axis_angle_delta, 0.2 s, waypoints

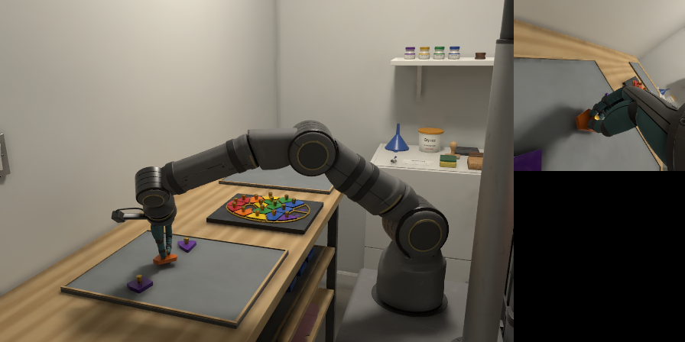R 586 82 44, 0 0 -100, 34 -94 0, 4, tips 13 30 104, 21 46 106, 5 48 105. Base. Camera 37 919 512, 34 -90 -28, -94 -35 -2

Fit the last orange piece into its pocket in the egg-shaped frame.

position: -0.3 -2.0 2.9; rotation: -0.36 0.90 -0.26 0.3; gripper: 0.0; thumb: 0.1 1.1 -0.4; index: -0.1 -0.6 -0.2; middle: -0.1 -0.5 -0.3
base: 0.0 0.0 0.0
